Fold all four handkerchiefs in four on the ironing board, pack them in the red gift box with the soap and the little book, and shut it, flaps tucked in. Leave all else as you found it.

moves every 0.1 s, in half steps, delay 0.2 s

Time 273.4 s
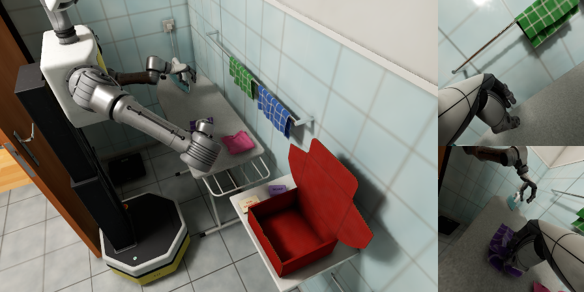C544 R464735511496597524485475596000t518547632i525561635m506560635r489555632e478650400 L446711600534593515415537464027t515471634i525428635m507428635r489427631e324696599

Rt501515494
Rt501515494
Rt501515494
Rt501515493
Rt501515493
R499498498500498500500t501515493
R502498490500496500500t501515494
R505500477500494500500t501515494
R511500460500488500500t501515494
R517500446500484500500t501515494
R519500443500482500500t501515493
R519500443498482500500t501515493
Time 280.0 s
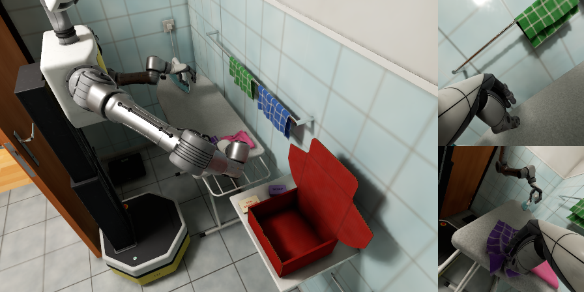C544 R489735471491598518459480589013t516536634i525565635m506565635r489566631e474635385 L446711600534593515415537464027t515471634i525428635m507428635r489427631e324696599

Rt499496500i500504500m500504500r500504500
R499496498t500498500i500502500m500502500r500502500
R499496496t499495500i500505500m500505500r500505500
R499496496t500498500i500502500m500502500r500502500
R497494495502502500500t499495500i500505500m500504500r500504500
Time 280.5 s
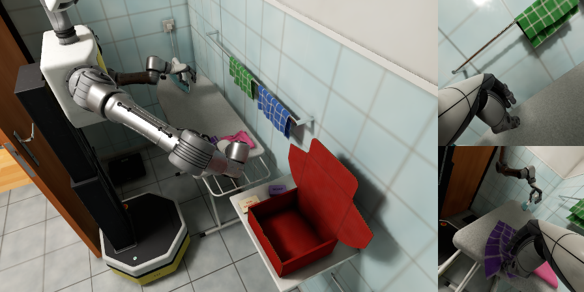C544 R489735470491598518459480589022t515532634i525570635m507570635r489570631e474634384 L446711600534593515415537464027t515471634i525428635m507428635r489427631e324696599

R497494495t500498500i500502500m500502500r500502500
R497492493t499495500i500505500m500505500r500505500
R497492495502500500500t500498500i500502500m500502500r500502500
R497490495502502500500t499495500i500504500m500504500r500504500
R497490493t500498500i500502500m500502500r500502500
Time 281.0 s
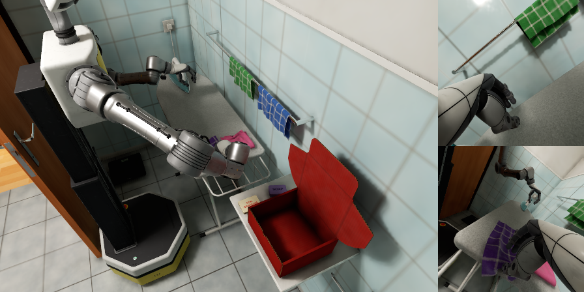C544 R489733469491598519460479589033t515526634i525576635m507576635r489576631e473634383 L446711600534593515415537464027t515471634i525428635m507428635r489427631e324696599

R497488493t499495500i500505500m500505500r500505500
R497486493502502500500t500498500i500502500m500502500r500502500
R497486493t499496500i500504500m500504500r500504500
R496488493t500498500i500501500m500502500r500501500
R497488495t499495500i500504500m500505500r500504500
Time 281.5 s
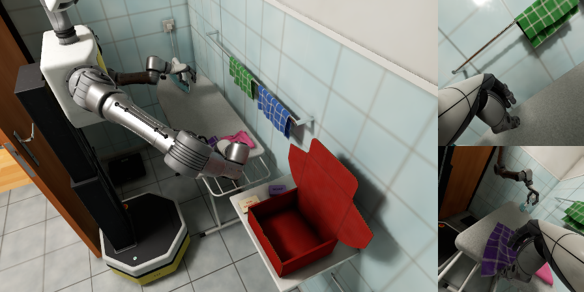C544 R489731467491597521461477589043t514521634i525580635m507580635r489581632e471632380 L446711600534593515415537464027t515471634i525428635m507428635r489427631e324696599

R497488495502502500500t500498500i500502500m500501500r500502500
R497490495t499496500i500505500m500504500r500505500
R497494497t500498500i500502500m500501500r500502500
R499494498t499495500i500504500m500505500r500504500
Rt499494500i500506500m500506500r500506500
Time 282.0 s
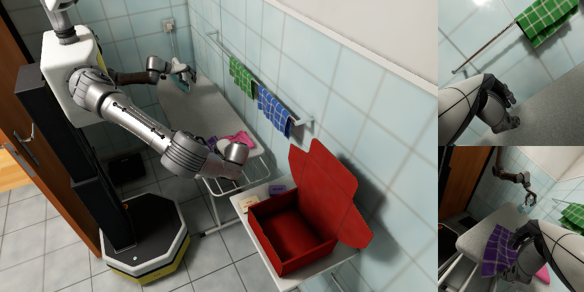C544 R489728466491597522462476590053t513516634i525586635m507586635r489586632e470631378 L446711600534593515415537464027t515471634i525428635m507428635r489427631e324696599

Ri500505500r500505500
hold
hold
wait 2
R507512504505500503500t500501500m500499500
R519526505513500505500i500499500r500499500
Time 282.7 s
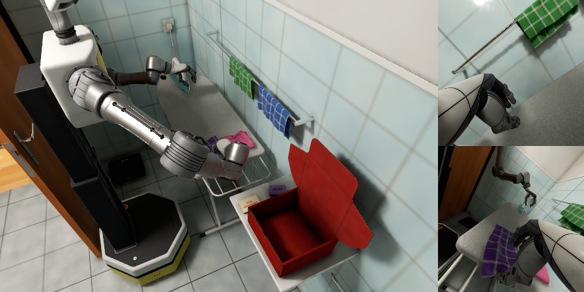C544 R489728465491597522462476590065t512510634i525591635m507592635r489592632e470630378 L446711600534593515415537464027t515471634i525428635m507428635r489427631e324696599

R529536507517500506500t500505500i500497500
R533540508519500506500t500501500i500498500m500499500
R531538509517500506500t500503500i500498500m500498500r500499500
R523532507513500505500t500499500i500501500m500499500
R513518505508500502500
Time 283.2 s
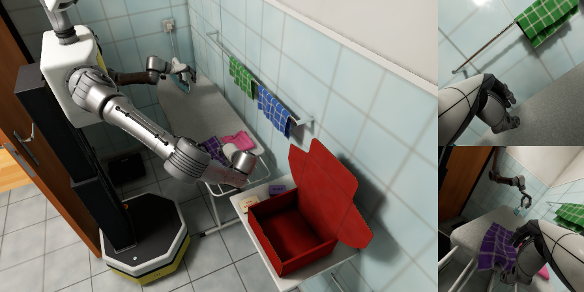C544 R495736467485593534464462585061t512513634i525589635m507590635r489591632e471644384 L447711600534593515415537464027t515471634i525428635m507428635r489427631e324696599

Ri500501500
hold
hold
hold
hold
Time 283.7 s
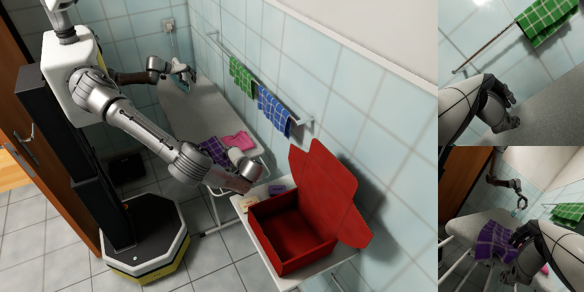C544 R498739468483591539464458583061t512512634i525590635m507590635r489591632e471648386 L446711600534593515415537464027t515471634i525428635m507428635r489427631e324696599

R498500501
R497502503
R494504507
R494506509
R493506511
R493506513
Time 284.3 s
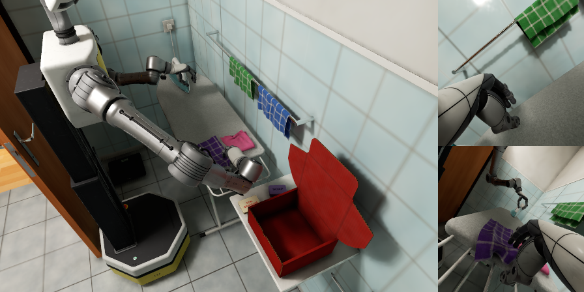C544 R497740470483591539464458583061t512512634i525590635m507590635r489591632e471649387 L446711600534593515415537464027t515471634i525428635m507428635r489427631e324696599

R493508513
R493506513
R492504515
R491500514
R491500514498502500500
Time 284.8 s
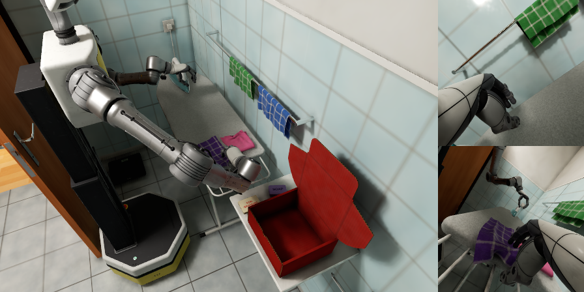C544 R496742473483591539464458583061t512512634i525590635m507590635r489591632e471651389 L446711600534593515415537464027t515471634i525428635m507428635r489427631e324696599

R493498513
R493496513500500500500
R493496511
R494496509t500501500i500498500m500499500r500498500
Rt500505500i500497500r500495500
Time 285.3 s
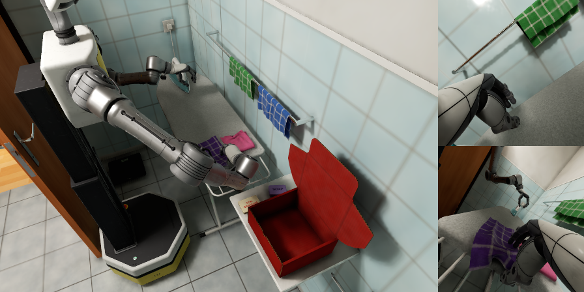C544 R495742476484591538465458584061t512512634i525590635m507590635r489591632e471652390 L446711600534593515415537464027t515471634i525428635m507428635r489427631e324696599

R498494501t501509499i500496500m500498500r500494500
R498490501t501509499
R498488501t501509499i500498500m500498500r500497500
R497486503t501509500i500498500m500498500r500498500
R497486503t501509500i500497500m500497500r500498500
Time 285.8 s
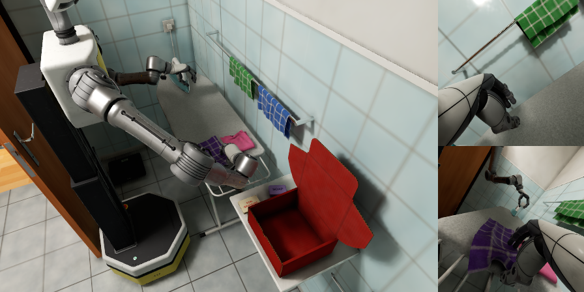C544 R495742476484591538465458584057t512513634i525586635m507588635r489584632e471651389 L447711599534593515415537464027t515471634i525428635m507428635r489427631e324696599

R499486504t501510500r500498500
R500486502t501511499
R500486502t501511499i500498500m500498500r500498500
R498488501t501510499i500498500r500498500e505490503
R498490500t500507499i500497499m500497499r500497500
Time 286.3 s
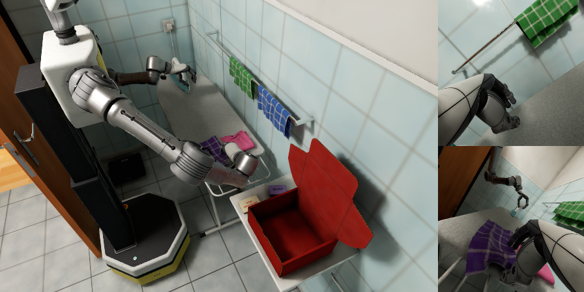C544 R495739477484591538465458584048t513519634i525582635m507584635r489581632e472649388 L446711599534593515415537464027t515471634i525428635m507428635r489427631e324696599

R500492498t500506499i500496499m500496499r500496500
R500494498t500506500i500495500m500496500
R500494498t500498501i500499501m500499501r500497500
R500494498t500500501i500497501m500497501r500496500
R500496498t500502501i500496500m500494500r500494500
